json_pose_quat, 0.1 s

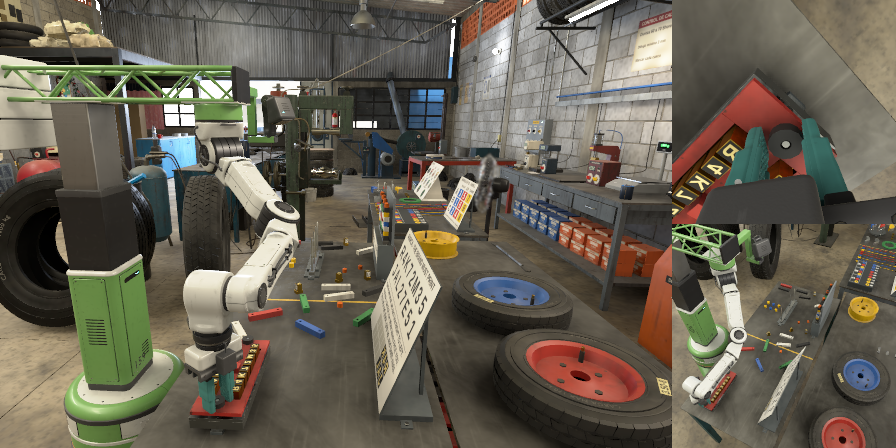R 492 -584 66, 0 0 -100, -56 -83 0, 31. Base. Camera 749 -1230 588, -5 97 -25, 100 5 1
{"arm": {"position": [0.492, -0.584, 0.066], "rotation": [0.000, 0.955, -0.296, 0.002], "gripper": 0.031}, "base": [0.000, 0.000, 0.000]}

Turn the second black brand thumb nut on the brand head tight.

{"arm": {"rotation": [-0.001, 0.998, -0.056, 0.001]}}
